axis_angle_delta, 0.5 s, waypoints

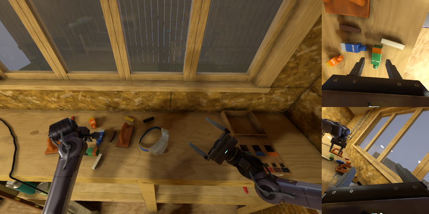R 430 -156 1230, 52 81 27, 48 -54 69, 110. L 452 359 1082, 21 9 -97, -98 2 -21, 57. Base. Head 0 43. Camera 137 -1 1646, 73 0 -68, 0 -100 0

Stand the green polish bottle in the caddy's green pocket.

right position: 0.0 0.0 0.0; rotation: -0.53 0.84 -0.07 0.1
left position: 0.8 0.1 -6.5; rotation: -0.42 0.91 -0.03 13.5; gripper: 5.3
base: 0.0 0.0 0.0
